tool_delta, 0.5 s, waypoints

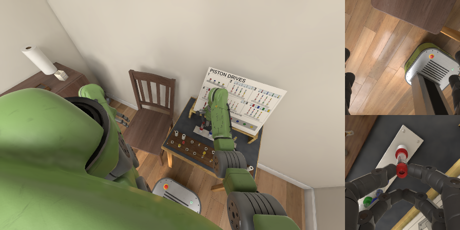R 221 710 409, 0 100 0, -14 0 99, 9, tips 19 -13 146, 18 12 146, -18 5 145, -18 -5 145. L -338 646 364, 0 100 0, 100 0 4, 126, tips 18 74 147, 18 -74 147, -18 -74 147, -18 74 147. Base. Camera 830, 0 84 55, 100 0 0

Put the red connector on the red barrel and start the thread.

R505486500500500593491t500508497i500489495m500490495r500510495 L500500500 B500500500
